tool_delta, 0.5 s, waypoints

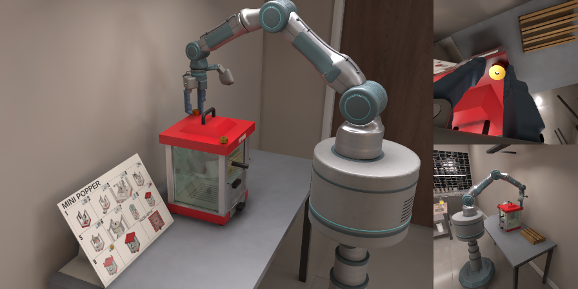R -73 597 1773, 0 100 0, 87 0 50, 38. Base. Camera 959, 0 39 92, 100 0 0

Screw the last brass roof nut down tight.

R504497500500501474462 B500500500
